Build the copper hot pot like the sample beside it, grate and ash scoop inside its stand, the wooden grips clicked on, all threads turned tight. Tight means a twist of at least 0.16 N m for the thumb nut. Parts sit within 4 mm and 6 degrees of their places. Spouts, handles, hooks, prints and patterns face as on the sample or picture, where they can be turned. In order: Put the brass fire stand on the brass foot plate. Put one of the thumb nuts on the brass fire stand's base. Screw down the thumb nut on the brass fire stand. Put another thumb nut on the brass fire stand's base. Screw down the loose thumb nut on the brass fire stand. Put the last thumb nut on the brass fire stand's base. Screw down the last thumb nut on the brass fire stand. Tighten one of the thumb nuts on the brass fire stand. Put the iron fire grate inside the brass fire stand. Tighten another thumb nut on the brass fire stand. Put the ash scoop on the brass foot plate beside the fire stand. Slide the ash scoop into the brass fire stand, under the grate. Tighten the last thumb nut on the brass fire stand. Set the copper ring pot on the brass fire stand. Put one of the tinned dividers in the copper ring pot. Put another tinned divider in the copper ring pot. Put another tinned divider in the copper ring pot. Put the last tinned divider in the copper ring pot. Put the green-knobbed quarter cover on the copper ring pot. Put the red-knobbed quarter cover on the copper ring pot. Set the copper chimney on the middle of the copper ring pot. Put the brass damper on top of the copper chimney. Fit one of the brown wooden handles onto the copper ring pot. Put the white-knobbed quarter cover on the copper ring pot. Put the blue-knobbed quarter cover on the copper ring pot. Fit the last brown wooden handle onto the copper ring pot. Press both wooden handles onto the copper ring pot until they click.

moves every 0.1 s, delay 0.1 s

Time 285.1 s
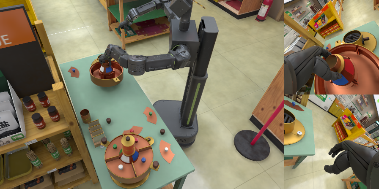C548 R469752663500600500404500528034t512516604i520562605m505563606r492534556l482532550e559699693 L444749554502600504585501448055t515492605i519422607m504427606r491465547l482465543e502688477

L502486500
L502490499
hold
hold
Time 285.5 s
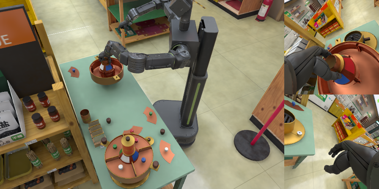C548 R469752663500600500404500528034t512516604i520562605m505563606r492534556l482532550e559699693 L444746554501600500585499448055t515492605i520422607m504427606r491464547l482465542e503686478

hold
hold
L502490500
L502486501
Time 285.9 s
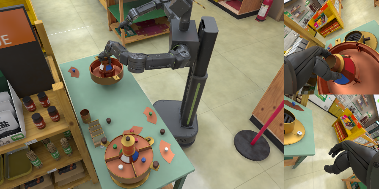C548 R469752663500600500404500528034t512516604i520562605m505563606r492534556l482532550e559699693 L444746554501600500585499448055t515492605i520422607m504427606r491464547l482465542e503686478

L501481505
L500477509501502501500
L497475517501503500500
L495476524502504500500e492494520
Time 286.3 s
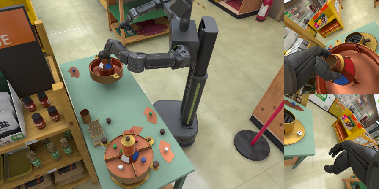C548 R469752663500600500404500528034t512516604i520562605m505563606r492534556l482532550e559699693 L444743556501600500585499448055t515492605i520422607m503427606r491464547l482465542e502685479

L493477534502505500500e488495530
L491479541502506500500e486498536
L489481548503507500500e484502543
L487483552503508499500e484506548
